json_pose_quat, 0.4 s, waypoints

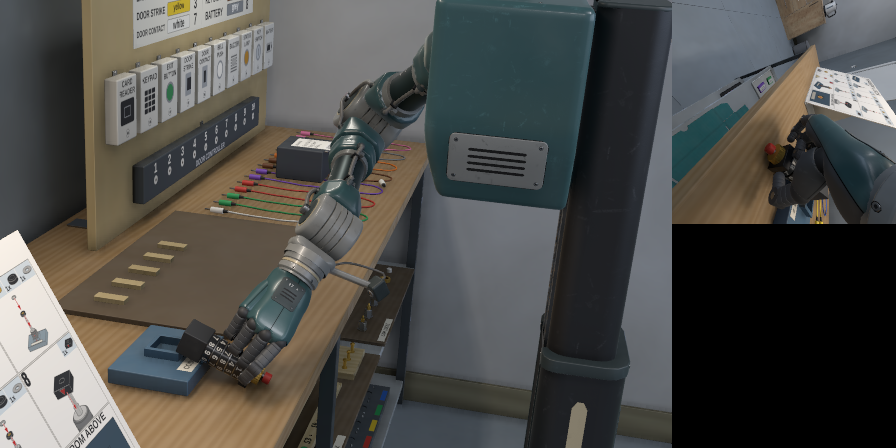R 323 26 17, 50 5 -86, -7 100 1, 31, tips 16 15 107, 16 80 109, 6 43 76, -10 40 66, -21 39 60. Base. Camera 16 1088 605, 17 -93 -32, -98 -20 6
{"arm": {"position": [0.323, 0.026, 0.017], "rotation": [0.261, -0.033, 0.965, 0.016], "gripper": 0.031, "thumb": [0.016, 0.015, 0.107], "index": [0.016, 0.080, 0.109], "middle": [0.006, 0.043, 0.076], "ring": [-0.010, 0.040, 0.066], "little": [-0.021, 0.039, 0.060]}, "base": [0.000, 0.000, 0.000]}

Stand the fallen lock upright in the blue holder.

{"arm": {"position": [0.325, 0.025, 0.015], "rotation": [0.260, -0.034, 0.965, 0.014], "gripper": 0.015, "thumb": [0.017, 0.027, 0.106], "index": [0.017, 0.067, 0.107], "middle": [0.006, 0.044, 0.074]}}
